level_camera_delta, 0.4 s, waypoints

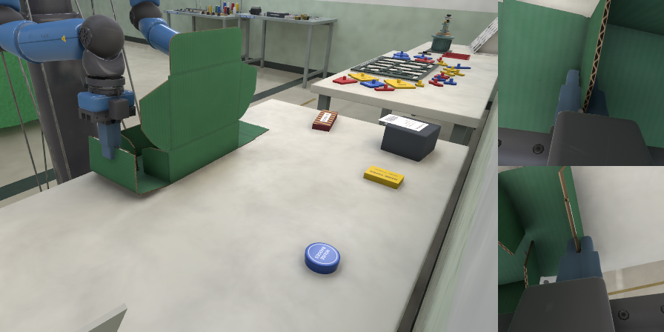R -272 322 653, -4 99 -10, -57 -10 -81, 3. L -72 387 914, 30 93 -21, -57 -1 -82, 7. Base. Camera 408, 2 47 88, 100 -4 0

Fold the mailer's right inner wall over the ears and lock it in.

R520458527489498491497 L502506501499500499493 B500500500
